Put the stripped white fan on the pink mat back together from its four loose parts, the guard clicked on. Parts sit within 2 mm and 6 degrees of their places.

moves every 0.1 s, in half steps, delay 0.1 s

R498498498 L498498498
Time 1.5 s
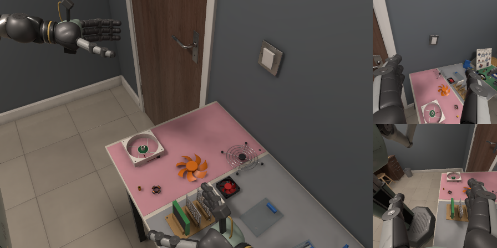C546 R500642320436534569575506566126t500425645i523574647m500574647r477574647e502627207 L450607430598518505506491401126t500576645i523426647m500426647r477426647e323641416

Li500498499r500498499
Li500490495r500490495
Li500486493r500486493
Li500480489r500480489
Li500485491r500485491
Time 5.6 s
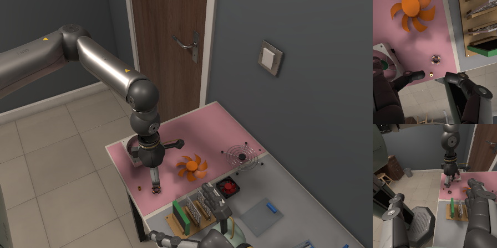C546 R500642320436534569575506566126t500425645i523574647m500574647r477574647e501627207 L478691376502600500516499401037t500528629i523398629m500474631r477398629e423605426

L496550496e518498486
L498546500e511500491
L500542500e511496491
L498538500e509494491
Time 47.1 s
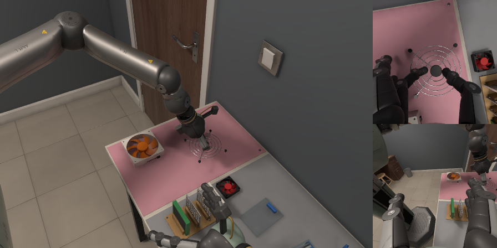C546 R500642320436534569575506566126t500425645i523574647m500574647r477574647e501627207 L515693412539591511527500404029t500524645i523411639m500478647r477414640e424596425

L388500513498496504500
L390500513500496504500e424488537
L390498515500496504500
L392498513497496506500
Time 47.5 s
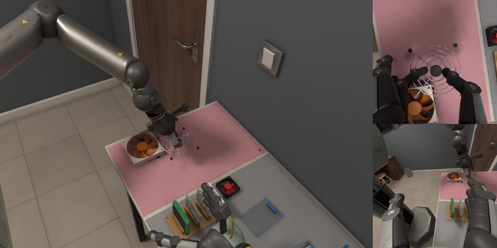C546 R500642320436534569575506566126t500425645i523574647m500574647r477574647e501628207 L491693415537592511530500405029t500524645i523412640m500478647r477414640e406593435

L390500513
L396502512500496504500
L408502511500496504500
L433506507
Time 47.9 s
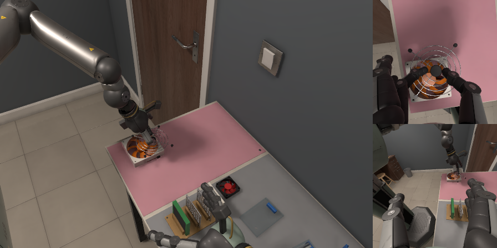C546 R500642320436534569575506566126t500425645i523574647m500574647r477574647e501628207 L469693418534593512533500406029t500524645i523412640m500478647r477414640e387594441

L459518504
L480522500
L492514501500498502500
L498506500
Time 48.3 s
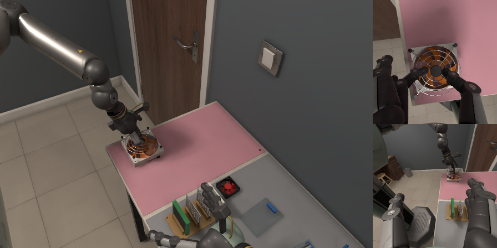C546 R500642320436534569575506566126t500425645i523574647m500574647r477574647e501628207 L461697418533594511534500406029t500524645i523412640m500478647r477414640e378596442

hold
hold
hold
hold
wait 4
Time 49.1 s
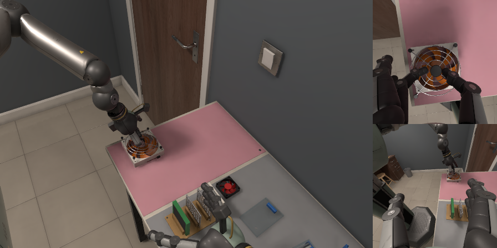C546 R500642320436534569575506566126t500425645i523574647m500574647r477574647e501628207 L461697419533594512534500406029t500524645i523412640m500478647r477414640e378596442

hold
L502500498
hold
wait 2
L498502498503502490500
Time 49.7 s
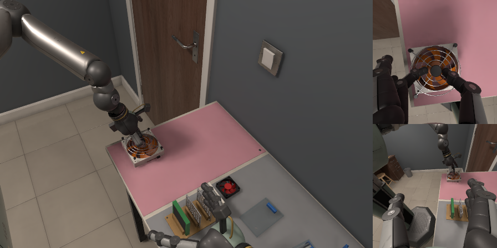C546 R500642320436534569575506566126t500425645i523574647m500574647r477574647e501628207 L462697418533594512534500406029t500524645i523412640m500478647r477414640e379596442

L498506496508502483500e480512504
L496510498505500486500
L498510498
L500512500
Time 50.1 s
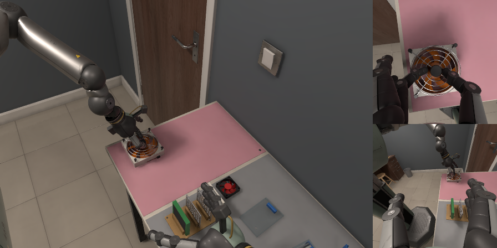C546 R500641320436534569575506566126t500425645i523574647m500574647r477574647e501627207 L462699418540590514533500406029t500524645i523412640m500478647r477414640e375598442

L500508498
hold
hold
L498500500
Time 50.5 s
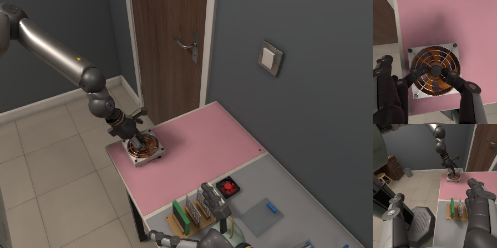C546 R500642320436534569575506566126t500425645i523574647m500574647r477574647e501627207 L462701418541590514534500406029t500524645i523412640m500478647r477414640e376599442

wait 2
L498506500
L498510500
L498516500
L498522500
